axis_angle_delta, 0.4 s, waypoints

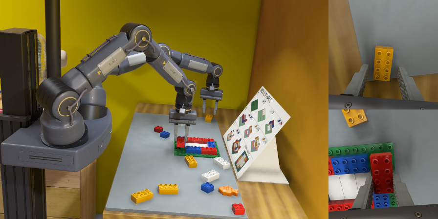R 461 134 67, 0 0 -100, -100 -6 0, 31. L 594 546 61, 0 0 -100, -99 16 0, 48. Base. Camera 475 -1299 666, -6 95 -32, 99 9 7

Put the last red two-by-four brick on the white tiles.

right position: 0.1 0.1 -0.3; rotation: -0.14 0.86 0.49 0.3; gripper: 1.8
left position: 0.0 -0.1 0.0; rotation: -0.64 0.30 0.70 0.6
base: 0.0 0.0 0.0
